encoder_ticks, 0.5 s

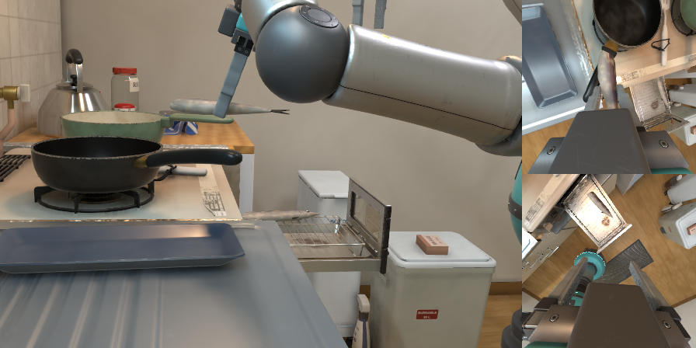R joints 141 20 -124 46 -47 115 -159, 438 -190 1109, 0 0 -100, 0 -100 0, 80. L joints 103 55 -70 104 87 -103 85, 449 224 973, 40 0 -92, 55 -81 23, 30. Torso joints 56. Camera -108 885 1061, 58 -79 -21, -80 -60 4
3653,2273,639,2568,1510,3353,238,80,3223,2669,1252,3236,3038,876,3013,30,56

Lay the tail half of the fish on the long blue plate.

3654,2274,639,2572,1510,3351,239,80,3200,2817,1225,3163,2996,873,2802,28,56
